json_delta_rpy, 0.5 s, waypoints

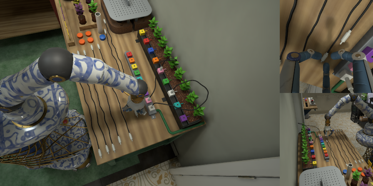R 545 -126 34, 0 0 -100, 100 0 0, 26, tips 0 -21 132, 18 10 133, -18 10 133. Base. Camera 379 -404 929, 23 36 -90, 93 -35 9

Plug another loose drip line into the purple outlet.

{"arm": {"position": {"x": 8.7, "y": -0.4, "z": -36.5}, "rotation": {"roll": -0.2, "pitch": 0.2, "yaw": -0.6}, "thumb": {"thumb_x": 0.0, "thumb_y": 0.0, "thumb_z": 0.5}, "index": {"index_x": 0.5, "index_y": 0.5, "index_z": -0.2}, "middle": {"middle_x": 0.5, "middle_y": 0.1, "middle_z": 0.1}}, "base": {"forward": 0.0, "left": 0.1, "turn_left": 0.0}}
